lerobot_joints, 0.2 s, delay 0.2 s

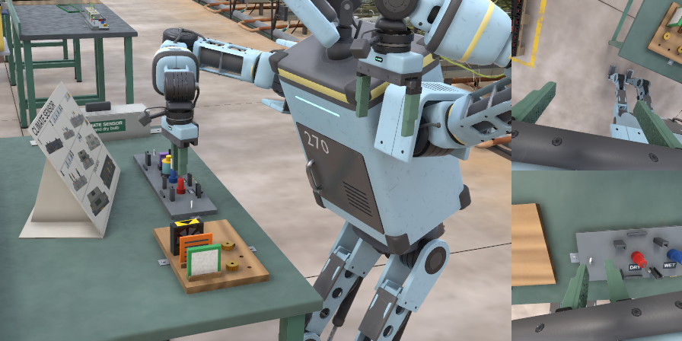R joints 126 56 -102 128 -85 85 -109, 390 -234 119, 0 0 -100, 0 -100 0, 24. L joints 30 118 35 116 -44 110 -138, 282 367 402, 0 0 -100, 0 -100 0, 110. Torso joints 437. Base. Camera 1077 1249 754, -49 -79 -36, -86 51 4
{"right_j1.pos": 126.4, "right_j2.pos": 56.2, "right_j3.pos": -102.3, "right_j4.pos": 127.8, "right_j5.pos": -85.0, "right_j6.pos": 84.7, "right_j7.pos": -109.2, "right_grip.pos": 22, "left_j1.pos": 30.0, "left_j2.pos": 117.9, "left_j3.pos": 35.2, "left_j4.pos": 115.6, "left_j5.pos": -43.8, "left_j6.pos": 110.3, "left_j7.pos": -138.5, "left_grip.pos": 100, "t1.pos": 437.4, "forward.pos": 0.0, "left.pos": 0.0, "turn_left.pos": 0.0}

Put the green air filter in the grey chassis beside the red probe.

{"right_j1.pos": 125.4, "right_j2.pos": 38.4, "right_j3.pos": -101.4, "right_j4.pos": 118.3, "right_j5.pos": -83.3, "right_j6.pos": 82.2, "right_j7.pos": -98.9, "right_grip.pos": 22, "left_j1.pos": 29.9, "left_j2.pos": 117.8, "left_j3.pos": 35.1, "left_j4.pos": 115.8, "left_j5.pos": -43.9, "left_j6.pos": 110.2, "left_j7.pos": -138.4, "left_grip.pos": 100, "t1.pos": 438.1, "forward.pos": -0.1, "left.pos": -0.1, "turn_left.pos": 0.0}
